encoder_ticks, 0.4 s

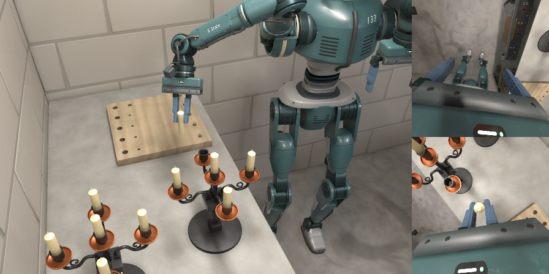R joints 129 5 105 117 91 65 -107, 325 -558 1132, 47 -13 -87, -27 -96 -1, 19. L joints 117 12 -89 85 -64 99 -105, 417 -4 1257, 0 0 -100, 0 -100 0, 110. Torso joints 491. Base. Camera 1214 -563 1780, -77 7 -63, 10 99 -2
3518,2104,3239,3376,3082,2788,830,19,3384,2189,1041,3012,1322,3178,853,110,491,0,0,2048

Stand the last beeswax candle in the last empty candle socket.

3528,1995,3292,3322,3040,2812,910,0,3383,2189,1040,3013,1322,3177,854,110,492,0,0,2048
